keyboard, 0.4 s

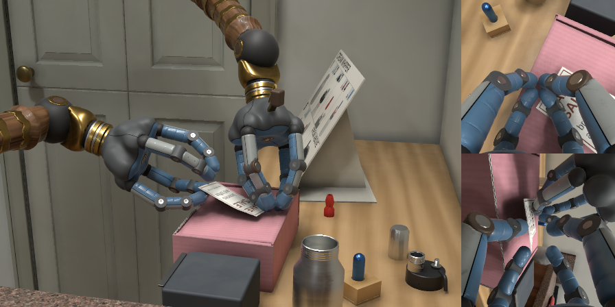R -48 363 999, 92 34 -18, 10 -67 -74, 42, tips 0 -32 178, 29 0 179, 0 29 179, -30 0 179. L 73 393 981, 9 81 -57, -60 -42 -68, 9, tips 0 15 179, 15 0 179, -1 -13 178, -14 1 178. Base. Camera 494, 0 30 95, 100 0 0

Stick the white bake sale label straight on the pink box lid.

R> d9 f4 w1 e2 x7 thumb 0 1 0 L> z23 middle 0 -2 1 ring -1 0 0
